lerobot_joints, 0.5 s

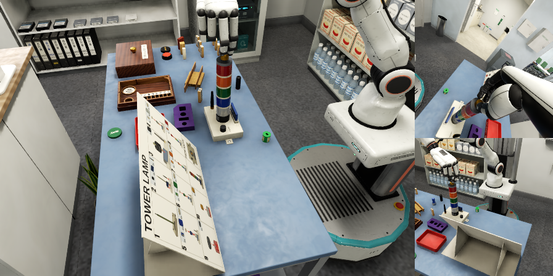R joints 24 33 47 -13 138 -148, 629 -103 313, -1 5 -100, 14 99 5, 9, tips 21 52 177, 34 83 178, 9 83 178, -14 57 92, -30 55 83. Torso joints 355. Base. Camera 862 633 710, -16 -68 -71, -97 24 -2
{"j1.pos": 23.6, "j2.pos": 33.2, "j3.pos": 47.0, "j4.pos": -12.6, "j5.pos": 138.3, "j6.pos": -148.1, "grip.pos": 7, "thumb_x.pos": 21.3, "thumb_y.pos": 52.1, "thumb_z.pos": 176.6, "index_x.pos": 33.6, "index_y.pos": 83.0, "index_z.pos": 178.1, "middle_x.pos": 8.9, "middle_y.pos": 82.5, "middle_z.pos": 177.5, "ring_x.pos": -13.7, "ring_y.pos": 56.8, "ring_z.pos": 92.5, "little_x.pos": -30.4, "little_y.pos": 55.2, "little_z.pos": 83.3, "t1.pos": 355.3, "forward.pos": 0.0, "left.pos": 0.0, "turn_left.pos": 0.0}

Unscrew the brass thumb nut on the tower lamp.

{"j1.pos": 24.6, "j2.pos": 25.6, "j3.pos": 58.2, "j4.pos": -1.6, "j5.pos": 120.9, "j6.pos": -130.4, "grip.pos": 21, "thumb_x.pos": 21.5, "thumb_y.pos": 41.2, "thumb_z.pos": 176.4, "index_x.pos": 33.6, "index_y.pos": 91.8, "index_z.pos": 178.0, "middle_x.pos": 8.9, "middle_y.pos": 91.4, "middle_z.pos": 177.8, "ring_x.pos": -13.7, "ring_y.pos": 56.9, "ring_z.pos": 93.6, "little_x.pos": -30.1, "little_y.pos": 55.3, "little_z.pos": 84.2, "t1.pos": 355.4, "forward.pos": -0.1, "left.pos": 0.1, "turn_left.pos": 0.0}
